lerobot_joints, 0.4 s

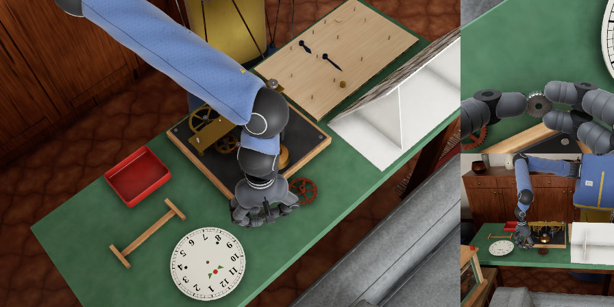R joints 113 30 -127 76 -70 24 -121, 927 -315 860, 0 0 -100, -26 -96 0, 15, tips 0 -21 158, 15 16 160, -15 17 160. Torso joints 552. Camera 1396 -489 1929, -52 13 -84, 39 91 -10
{"j1.pos": 113.0, "j2.pos": 30.5, "j3.pos": -127.0, "j4.pos": 76.5, "j5.pos": -69.9, "j6.pos": 24.4, "j7.pos": -120.6, "grip.pos": 10, "thumb_x.pos": 0.0, "thumb_y.pos": -21.1, "thumb_z.pos": 158.2, "index_x.pos": 15.2, "index_y.pos": 16.1, "index_z.pos": 159.7, "middle_x.pos": -15.2, "middle_y.pos": 16.8, "middle_z.pos": 159.8, "t1.pos": 551.5}

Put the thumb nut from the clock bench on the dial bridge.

{"j1.pos": 120.3, "j2.pos": 38.2, "j3.pos": -128.5, "j4.pos": 91.8, "j5.pos": -70.7, "j6.pos": 22.3, "j7.pos": -134.7, "grip.pos": 0, "thumb_x.pos": 0.0, "thumb_y.pos": -17.2, "thumb_z.pos": 156.5, "index_x.pos": 15.2, "index_y.pos": 14.1, "index_z.pos": 158.7, "middle_x.pos": -15.2, "middle_y.pos": 13.1, "middle_z.pos": 158.3, "t1.pos": 551.4}
